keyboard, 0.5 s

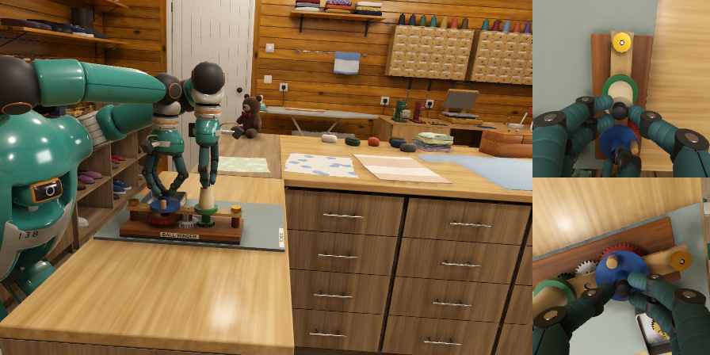R -223 301 876, -1 100 0, -96 -1 28, 14, tips 0 -16 145, 12 15 147, -12 15 147. L -125 271 873, 0 100 0, -3 0 -100, 14, tips 0 16 146, 12 -17 146, -12 -14 147. Base. Camera 1298, 2 28 96, 100 -6 0

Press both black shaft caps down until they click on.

R> x14 thumb 0 2 0 index 0 -6 0 middle 0 -3 0 L> x9 thumb 0 -1 0 index 0 7 0 middle 0 2 0
